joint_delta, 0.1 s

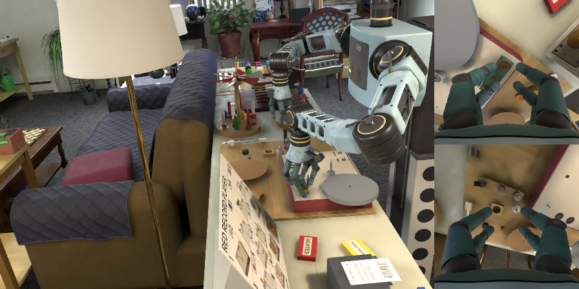R joints 62 64 -73 134 -105 92 138, 341 -199 182, 0 0 -100, -35 94 0, 45, tips 18 -30 131, 19 31 131, -19 30 131, -19 -31 131. L joints 53 60 -79 131 -118 85 103, 332 185 113, 0 0 -100, 83 55 0, 29, tips 18 22 131, 19 -23 131, -19 -20 131, -19 20 131. Torso joints 754. Base. Camera 513 1294 772, 5 -91 -42, -100 -2 -10

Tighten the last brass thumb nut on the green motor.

R500500500500500500500499t500500500i500500500m500500500r500500500 L516509477514502491246499t500501500i500501500m500499501r500501501 B500500500
